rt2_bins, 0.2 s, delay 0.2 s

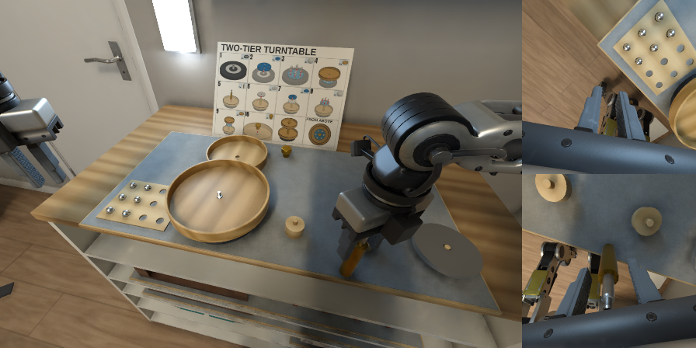R 311 -171 98, 0 0 -100, 30 -95 0, 48. L 419 340 170, -1 0 -100, 31 -95 0, 20. Base. Camera 124 -4 422, 75 -4 -66, -5 -100 0

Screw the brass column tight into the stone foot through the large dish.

0 128 128 127 128 128 128 144 128 128 128 128 128 128 209 128 128 128
